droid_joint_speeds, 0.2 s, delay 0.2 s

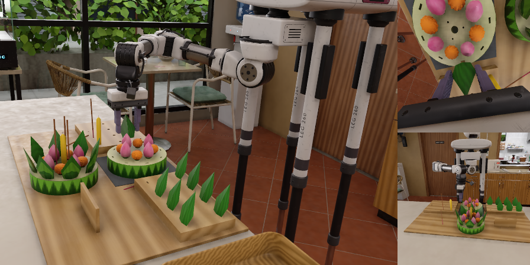R joints 64 97 -86 115 -82 91 -37, 679 -47 103, 0 -1 -100, 100 -3 0, 48. Torso joints 630. Base. Camera 1108 1036 517, -50 -79 -34, -85 52 6

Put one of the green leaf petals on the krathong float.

[0.00, -0.02, -0.04, 0.01, -0.04, -0.03, 0.01, 0.65, 0.000, 0.000, 0.000, 0.00]
